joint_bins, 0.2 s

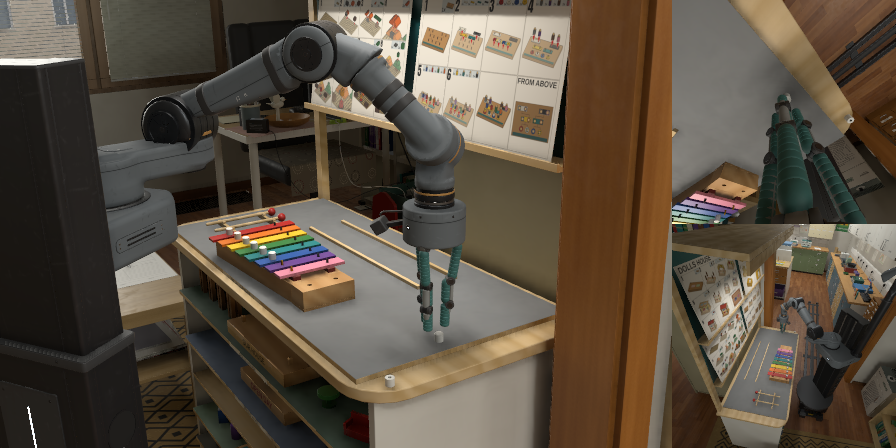R joints 24 61 58 77 -15 53 -63, 243 -510 48, -1 1 -100, -57 -82 0, 24. Torso joints 766. Base. Camera -839 -883 586, 85 43 -31, 44 -90 -4

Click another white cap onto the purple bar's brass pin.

134 123 131 121 127 132 126 47 128 128 128 128
